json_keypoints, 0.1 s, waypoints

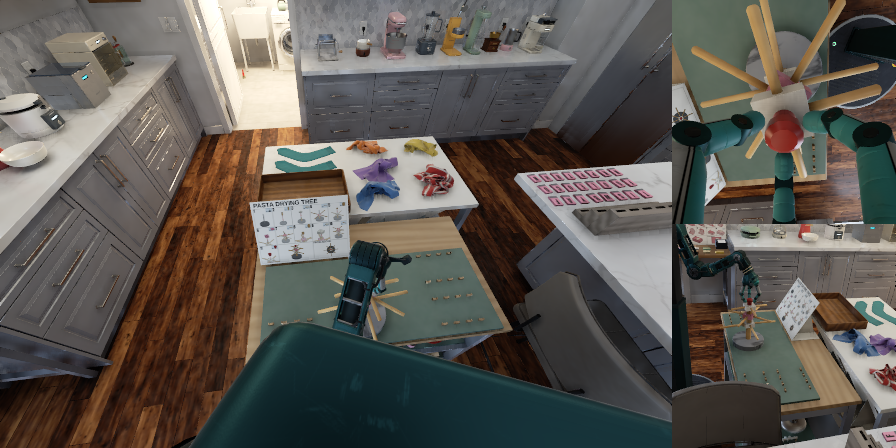R 41 -443 308, 0 0 -100, 26 97 0, 40, tips 0 -29 152, 24 14 152, -25 14 152. Base. Head -75 50. Camera 49 -75 1003, 16 -62 -77, -97 -25 0
{"arm": {"points": [40.9, -442.7, 428.0, 33.4, -471.8, 307.9, 49.2, -413.7, 308.0], "thumb": [0.0, -28.5, 152.3], "index": [24.4, 14.1, 152.2], "middle": [-24.6, 14.2, 152.3]}, "base": [0.0, 0.0, 0.000], "head": [-1.314, 0.872]}

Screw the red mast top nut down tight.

{"arm": {"points": [41.0, -442.8, 428.1, 33.7, -471.0, 308.0, 49.1, -414.5, 308.1], "thumb": [0.0, -26.1, 152.3], "index": [22.5, 12.6, 152.3], "middle": [-22.2, 12.7, 152.3]}, "head": [-1.309, 0.872]}
